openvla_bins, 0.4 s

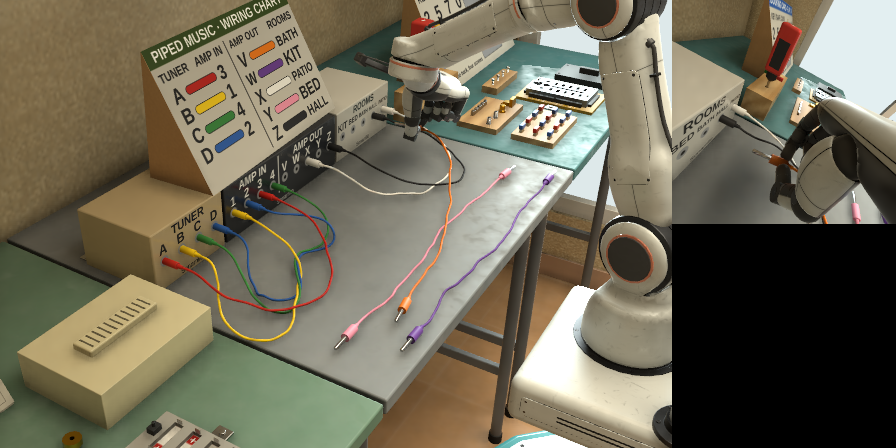R 171 -190 1728, -8 71 70, 53 -57 63, 0, tips 24 52 154, 26 80 156, 9 64 89, -14 61 79, -31 59 72. Base. Camera 800, 0 -85 -52

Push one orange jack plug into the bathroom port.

113 128 139 130 130 132 1 127 124 130 127 132 130 128 128 128 128 128 128 128 128 128 128 128 128
